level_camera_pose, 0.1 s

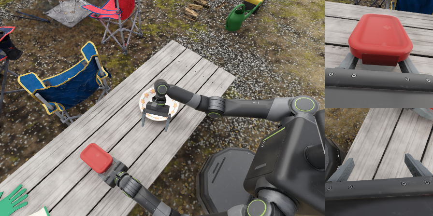R -5 841 353, -14 77 -63, -98 0 22, 110. L -253 941 182, -75 39 54, 59 0 81, 78. Camera 1455, 4 88 48, 100 -4 0
R499710338486577437402500522110 L437735296425539554559500581078

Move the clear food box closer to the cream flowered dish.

L442733298432539562567499574070
